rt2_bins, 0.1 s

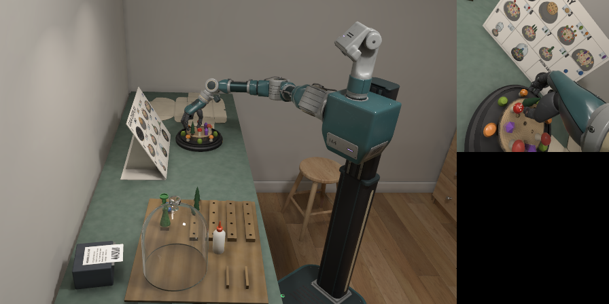R 219 -751 99, 1 1 -100, 96 -27 1, 37, tips 15 21 125, 24 73 126, 6 73 125, -10 42 64, -22 40 58. Base. Camera 1236 729 965, -56 -67 -49, -78 62 6

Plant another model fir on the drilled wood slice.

0 137 142 135 128 128 128 157 128 128 128 128 128 128 128 128 128 128 128 128 128 128 128 128 128 128
